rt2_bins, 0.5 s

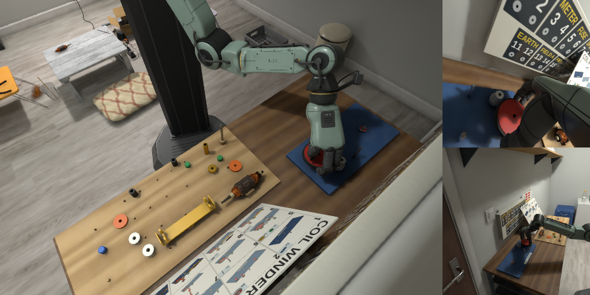R 610 368 64, 0 0 -100, 98 -18 0, 84, tips 19 3 149, 31 106 150, 8 106 150, -13 51 68. Base. Camera 902 35 673, -54 9 -84, 23 97 -5

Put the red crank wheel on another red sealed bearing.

0 128 128 118 128 128 128 101 128 128 128 128 128 128 128 128 128 128 128 128 128 128 128
